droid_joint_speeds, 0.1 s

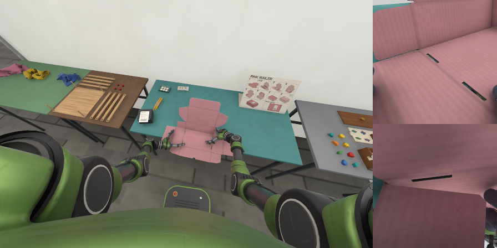R joints 8 12 54 73 -38 150, 582 -115 828, 12 78 -62, -99 15 0, 109, tips 0 -64 145, 12 61 147, -12 61 147. L joints 18 15 34 70 -88 -34, 533 141 817, 71 -63 -31, -68 -73 -6, 126, tips 0 74 146, 12 -74 147, -12 -74 146. Torso joints 757. Base. Camera 97 8 1748, 53 7 -85, 14 -99 0

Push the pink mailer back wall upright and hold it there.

[0.00, -0.01, 0.02, 0.04, 0.01, -0.06, 0.15, 0.000, 0.010, 0.001, 0.000, 0.000, 0.000, 0.000, 0.000, 0.000, 0.00, 0.00, 0.00, 0.00, 0.00, 0.00, 0.08, 0.000, 0.000, 0.000, 0.000, 0.000, 0.000, 0.000, 0.000, 0.000, 0.000, 0.000, 0.000, 0.00]
